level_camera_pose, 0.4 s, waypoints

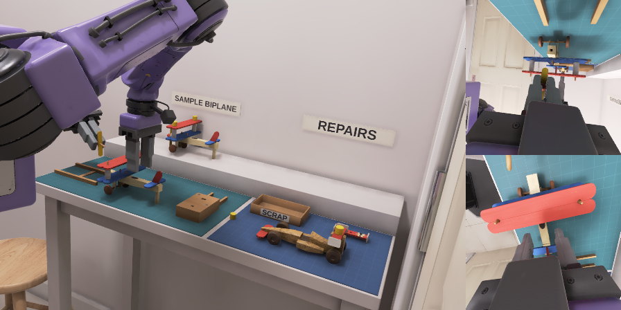R -188 322 925, 0 100 0, 46 0 89, 38. L -308 298 985, 64 51 -58, 70 -7 71, 10. Base. Camera 409, 3 29 96, 99 -10 0
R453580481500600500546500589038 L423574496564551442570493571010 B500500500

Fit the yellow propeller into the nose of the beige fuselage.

L420585498565544438553532578000
